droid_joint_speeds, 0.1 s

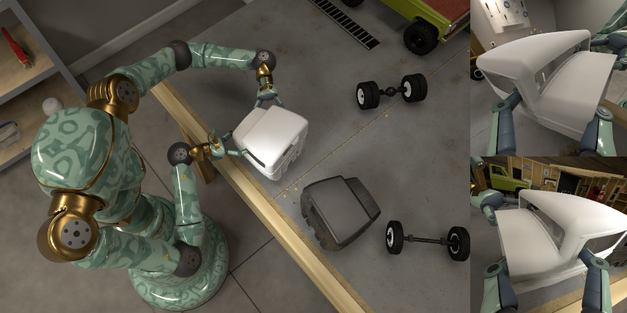R joints 49 3 -82 118 -30 -85 142, 356 149 134, 91 38 -13, 41 -88 25, 38, tips 0 -27 96, 0 22 95. L joints 33 62 -27 85 146 -73 -9, 409 223 132, 17 -98 -13, -96 -13 -24, 30, tips 0 23 94, 0 -18 95. Torso joints 400. Camera 444 -297 963, -12 43 -89, 99 12 -8

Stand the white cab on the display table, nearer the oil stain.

[0.09, 0.09, -0.10, 0.04, 0.29, 0.56, -0.01, 0.73, 0.000, 0.000, 0.000, 0.000, 0.000, 0.000, -1.94, 0.46, 1.53, 0.69, 0.35, 0.70, -0.28, 0.82, 0.000, 0.000, 0.000, 0.000, 0.000, 0.000, 0.014]
